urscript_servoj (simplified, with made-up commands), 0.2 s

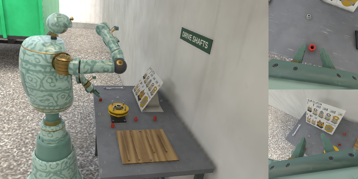R joints 91 26 -48 120 118 -137 -72, 454 -75 504, 65 26 -71, 38 -93 0, 46. L joints 48 40 -95 120 21 -83 -73, 403 105 63, 68 -18 -71, -26 -97 0, 44. Torso joints 425. Base. Camera -274 -1474 890, 50 77 -40, 85 -51 10
right: servoj([1.5962, 0.4525, -0.8382, 2.0926, 2.0532, -2.3986, -1.2514])
right: rq_move(148)
left: servoj([0.8419, 0.7028, -1.6508, 2.1003, 0.3665, -1.4400, -1.2710])
left: rq_move(153)
set_torso([0.425])
set_base([0.000, 0.000, 0.0000])

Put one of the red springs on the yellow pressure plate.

left: servoj([0.8340, 0.6715, -1.6647, 2.0063, 0.3179, -1.3615, -1.2791])
